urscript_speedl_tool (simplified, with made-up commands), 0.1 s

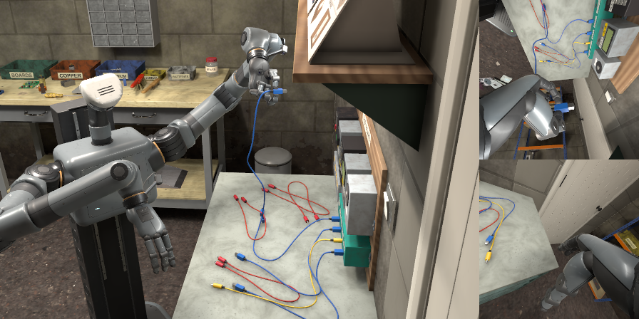R -238 800 1064, 0 100 0, 58 0 -82, 96, tips 17 -13 122, 29 106 123, 6 107 125, -18 107 121. L 90 468 1356, 36 1 -93, 29 -95 10, 1, tips 16 -33 107, 25 -57 110, 6 -45 63, -14 -43 56. Base. Camera 1002, -1 45 89, 100 3 0

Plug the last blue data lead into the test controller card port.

right: speedl(in_tool([0.000, 0.000, 0.000, 0.00, 0.00, 0.00]), a=5)
right: rq_move(0)
right: set_thumb([0.000, 0.000, 0.000])
right: set_index([0.000, 0.000, 0.000])
right: set_middle([0.000, 0.000, 0.000])
right: set_ring([0.000, 0.000, 0.000])
left: speedl(in_tool([-0.054, 0.160, 0.027, -0.31, -0.34, 0.19]), a=5)
left: rq_move(255)
left: set_thumb([0.000, -0.010, -0.005])
left: set_index([0.000, 0.000, 0.000])
left: set_middle([0.000, 0.000, 0.000])
left: set_ring([0.000, 0.000, 0.000])
set_base([0.000, 0.000, 0.00])
